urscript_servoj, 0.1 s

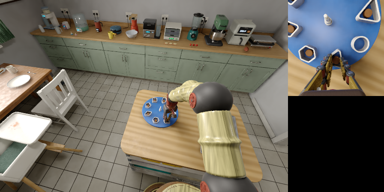R joints -20 26 31 86 0 37 -12, 590 207 61, 0 0 -100, 54 -84 0, 23. Torso joints 307. Base. Camera 54 221 915, 62 22 -75, 33 -94 0
servoj([-0.3542, 0.4540, 0.5332, 1.5074, -0.0016, 0.6412, -0.2171])
rq_move(211)
set_torso([0.307])
set_base([0.000, 0.000, 0.0000])

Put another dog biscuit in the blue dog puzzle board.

servoj([-0.3546, 0.4675, 0.5047, 1.5303, -0.0019, 0.6312, -0.2167])
rq_move(188)
set_base([0.000, 0.000, 0.0002])
